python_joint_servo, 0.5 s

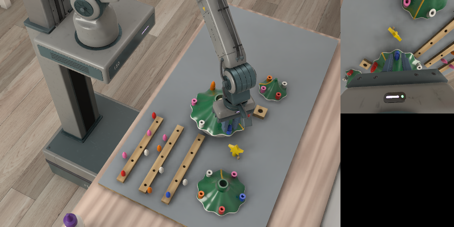R joints -9 49 -35 88 33 54 6, 619 -141 94, 0 0 -100, -69 -73 0, 23. Torso joints 574. Base. Camera 786 -860 1155, -27 52 -81, 89 46 0
arm.servo_j([-0.149, 0.848, -0.617, 1.534, 0.571, 0.945, 0.105])
arm.gripper.move(0.023)
torso.move(0.574)
base.move(0.000, 0.000, 0.000)

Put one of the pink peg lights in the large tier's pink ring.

arm.servo_j([-0.152, 0.833, -0.624, 1.530, 0.561, 0.963, 0.111])
